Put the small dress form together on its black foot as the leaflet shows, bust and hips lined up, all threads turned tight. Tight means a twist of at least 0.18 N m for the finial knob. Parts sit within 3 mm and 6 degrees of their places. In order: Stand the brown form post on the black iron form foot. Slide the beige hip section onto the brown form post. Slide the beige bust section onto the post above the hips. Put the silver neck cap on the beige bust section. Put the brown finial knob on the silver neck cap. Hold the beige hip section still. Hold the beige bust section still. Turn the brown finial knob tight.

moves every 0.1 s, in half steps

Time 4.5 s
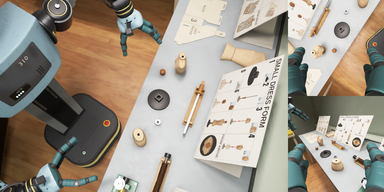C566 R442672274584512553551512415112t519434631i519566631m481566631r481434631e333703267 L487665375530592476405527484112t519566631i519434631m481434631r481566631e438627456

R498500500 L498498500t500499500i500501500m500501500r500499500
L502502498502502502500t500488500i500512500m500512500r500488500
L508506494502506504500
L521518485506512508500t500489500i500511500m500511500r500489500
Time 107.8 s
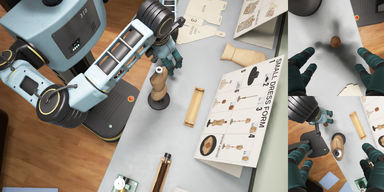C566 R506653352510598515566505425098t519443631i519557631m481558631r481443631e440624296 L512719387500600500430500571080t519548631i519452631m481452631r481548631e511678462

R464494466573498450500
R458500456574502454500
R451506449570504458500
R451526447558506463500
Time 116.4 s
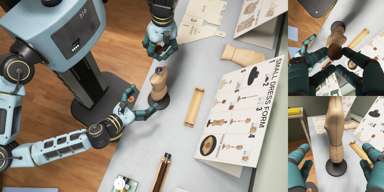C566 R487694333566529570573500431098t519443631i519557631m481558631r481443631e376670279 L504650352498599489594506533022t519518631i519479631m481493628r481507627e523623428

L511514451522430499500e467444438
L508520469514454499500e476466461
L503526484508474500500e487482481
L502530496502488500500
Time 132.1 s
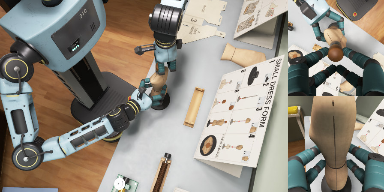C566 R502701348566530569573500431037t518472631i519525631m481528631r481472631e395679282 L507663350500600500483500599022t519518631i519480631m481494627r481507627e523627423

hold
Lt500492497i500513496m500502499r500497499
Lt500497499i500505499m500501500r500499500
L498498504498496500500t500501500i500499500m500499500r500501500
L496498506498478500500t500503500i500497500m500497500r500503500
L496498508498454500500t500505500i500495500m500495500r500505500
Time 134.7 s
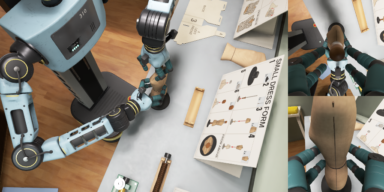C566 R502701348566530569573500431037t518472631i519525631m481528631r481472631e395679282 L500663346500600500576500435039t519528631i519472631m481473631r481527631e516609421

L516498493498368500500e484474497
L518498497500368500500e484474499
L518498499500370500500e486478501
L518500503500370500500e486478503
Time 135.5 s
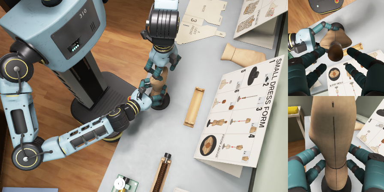C566 R502701348566530570573500431037t518472631i519525631m481528631r481472631e395679282 L506663346500600500570500572039t519528631i519472631m481473631r481527631e510601423

L504500508500448500500
hold
hold
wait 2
Lt500488500i500512500m500511500r500488500
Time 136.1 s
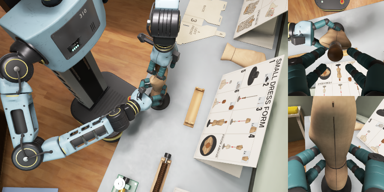C566 R502701348566530569573500431037t518472631i519525631m481528631r481472631e395679282 L506663347500600500557500582039t519528631i519472631m481473631r481527631e510599424

Ri499483494m499483495r499516495
Lt500488500i500512500m500511500r500489500
L500500500502504502500t500499499i500504499m500503499r500497499
L498500498502522500500t500496497i500510496m500506497r500494497
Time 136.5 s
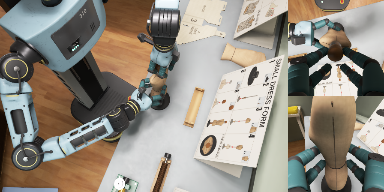C566 R502701348566530569573500431036t518472631i519524631m481528631r481472631e395679282 L506663347500600500558500582024t519519632i519479632m481484631r481516631e510599423

L494500496500546500500t500492496i500516493m500511495r500489495
L490498495500580500500r500489495
L484498493500608500500t500489497i500517494m500510497r500490496
L482498493500624500500m500505498
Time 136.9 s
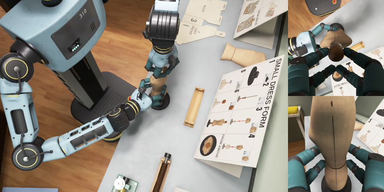C566 R502701348566530569573500431036t518472631i519524631m481528631r481472631e395679282 L505663346500600500585500552022t519519630i519481631m481493626r481507626e511602422

L480498497500630500500m500503499r500497499
L478498501500630500500
L478498505500630500500e514522497
L478498509500630502500e512520499
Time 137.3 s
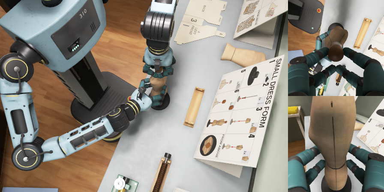C566 R502701348566530569573500431036t518472631i519524631m481528631r481472631e395679282 L502663345500600500597500478022t519519631i519480631m481493627r481507627e514607421

L481500511500632502500e512520501
L483498515500632500500
L487498517500632500500
L491498521500630500500
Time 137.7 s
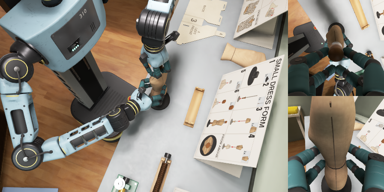C566 R502701348566530570573500431036t518472631i519524631m481528631r481472631e395679282 L499663347500600500553500415022t519519631i519481631m481493627r481507627e516610422

L493500522500630500500
L497500522500630500500
Ri499484495m499484496r499517496 L501500522500632500500e515524513
L505498520500632500500e513522513
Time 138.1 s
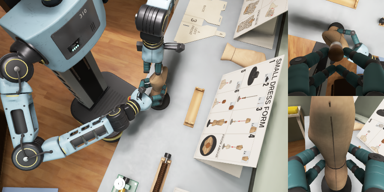C566 R502701348566530569573500431036t518471631i519524631m481528631r481472631e395679282 L498663350500600500477500403022t519519631i519481631m481493627r481507627e519615424

L509498520500632500500e513522513
L511500517500632500500e511522509
L515500515500630500500e510526507
L515500511500630500500e510526505
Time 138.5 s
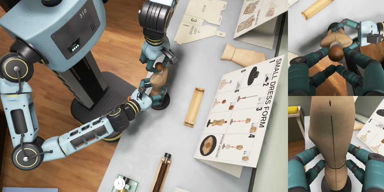C566 R502701348566530569573500431036t518471631i519524631m481528631r481472631e395679282 L501663353500600500415500448022t519519631i519481631m481493627r481507627e521619426

L516498507500632500500e508524500
L518498503500632500500
L518500499500632500500
L518500495500630500500
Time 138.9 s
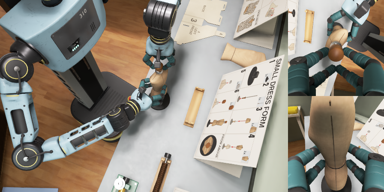C566 R502701348566530569573500431036t518471631i519524631m481528631r481472631e395679282 L504663354499600500403499523022t519519631i519481631m481493627r481507627e523623426

L516500491500632500500
L513500489500632498500
L511500487500628498500e499510484
L507500488500610500500
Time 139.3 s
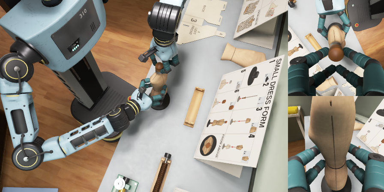C566 R502701348566530569573500431036t518472631i519524631m481528631r481472631e395679282 L507663352500600500448500585022t519519631i519481631m481493627r481507627e523626424

L503498490500584500500
L500498494500550500500
L500500498498524500500
hold
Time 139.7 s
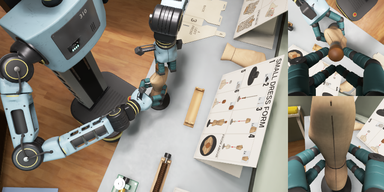C566 R502701348566530569573500431037t518472631i519524631m481528631r481472631e395679282 L507663350500600500483500599022t519519631i519481631m481493627r481507627e523627422

hold
hold
L498498502500500498500t500492497i501513495m500502499r500498499
L498498504502496498500t500497499i500504499m500501500r500499500
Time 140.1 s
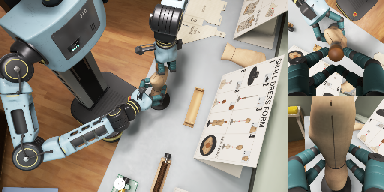C566 R502701348566530569573500431037t518472631i519524631m481528631r481472631e395679282 L507663350500600500484500599022t519519631i519480631m481493627r481507627e523627423

Ri499484495m499484496r499517496 L496498506500478498500t500501500i500499500m500499500r500501500
Ri499484495m499484496r499517496 L497498510500454500500t500503500i500497500m500497500r500503500
Ri499484495m499484496r499517496 L495498514500420500500t500505500i500495500m500495500r500505500
Ri499484495m499484496r499517496 L491498517500392500500t500510500i500492500m500486503r500514503
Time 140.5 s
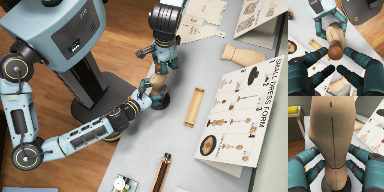C566 R502701348566530569573500431036t518472631i519524631m481528631r481472631e395679282 L507663351500600500462500592028t519522631i519477631m481491627r481509627e523627424

Ri499484495m499484496r499517496 L487498517500376500500t500506501i500494500m500484504r500516504e499482514
Ri499484495m499484496r499517496 L483498515500370500500t500503500i500497499m500486503r500514503e497478512
Ri499484495m499484496r499517496 L481498511500370500500i500499500m500491502r500509502
Ri499484495m499484496r499517496 L480500509500368500500i500501500m500495501r500505501
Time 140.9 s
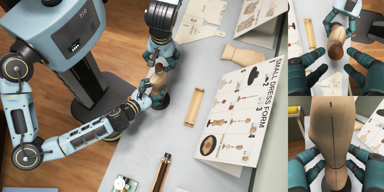C566 R502701348566530569573500431036t518472631i519524631m481528631r481472631e395679282 L504663354500600500405500532039t519527631i519472631m481475630r481525630e523623426

Ri499484495m499484496r499517496 L480500505500368500500m500497501r500503501
Ri499484495m499484496r499517496 L478500501500368500500
Ri499484495m499484495r499517495 L478498495498370500500e492478494
Ri499484495m499484495r499517495 L480498493500370498500m500499500r500501500e490474493
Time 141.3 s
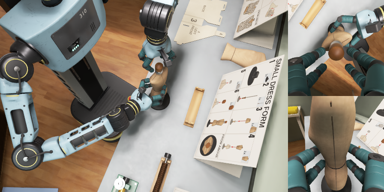C566 R502701348566530569573500431036t518472631i519524631m481528631r481472631e395679282 L501663354500600500407500464038t519527631i519473631m481473631r481527631e522620426

Ri499484495m499484496r499517496 L483498489500370500500e487472491
Ri499484495m499484496r499517496 L485498487500368500500
Ri499484495m499484496r499517496 L489498485498368500500
Ri499484495m499484496r499517496 L493500484500368498500
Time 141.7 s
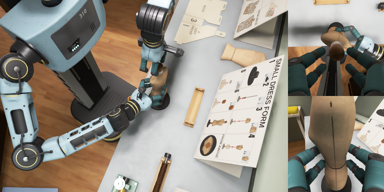C566 R502701348566530570573500431036t518472631i519524631m481528631r481472631e395679282 L499663351500600500469500405038t519527631i519473631m481473631r481527631e520616424

Ri499484495m499484496r499517496 L495500484500370498500
Ri499484495m499484496r499517496 L499500482500370500500
Ri499484495m499484496r499517496 L503498482498368500500e483472489
Ri499484495m499484496r499517496 L507498484498368500500
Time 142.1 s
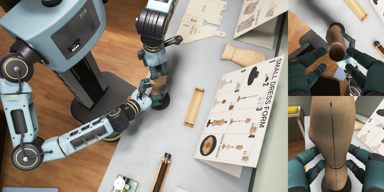C566 R502701348566530570573500431036t518472631i519524631m481528631r481472631e395679282 L499663347500600500545500411038t519527631i519473631m481473631r481527631e517612422

Ri499484495m499484496r499517496 L511498487498368498500
Ri499484495m499484496r499517496 L513498489500370498500
Ri499484495m499484496r499517496 L516498493500370500500
Ri499484495m499484496r499517496 L518498495500370500500
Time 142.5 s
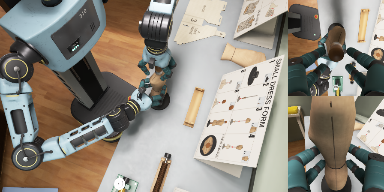C566 R502701348566530569573500431036t518472631i519524631m481528631r481472631e395679282 L501663345500600501595500469038t519527631i519473631m481473631r481527631e515608421

Ri499484495m499484496r499517496 L518500499500368500500
Ri499484495m499484496r499517496 L518498503500368498500e484474503
Ri499484495m499484496r499517496 L517498509500368498500e482472507
Ri499484495m499484496r499517496 L517498511498374498500e483472511
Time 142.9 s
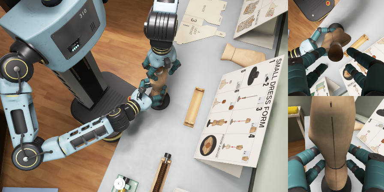C566 R502701348566530570573500431036t518472631i519524631m481528631r481472631e395679282 L505663346500600501589499546038t519527631i519473631m481473631r481527631e512603421

Ri499484495m499484496r499517496 L513498511498392500500
Ri499484495m499484496r499517496 L509498510498416500500
Ri499484495m499484496r499517496 L504498508500448500500
Ri499484495m499484496r498517496
